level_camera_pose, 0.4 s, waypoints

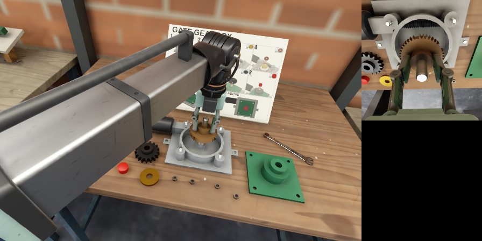R 96 412 429, 0 100 0, 99 0 -16, 39. Base. Camera 512, 4 68 74, 100 -6 0
R524603357500600500599500484039 B500500500

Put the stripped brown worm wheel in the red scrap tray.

R521584359500600500599500484029
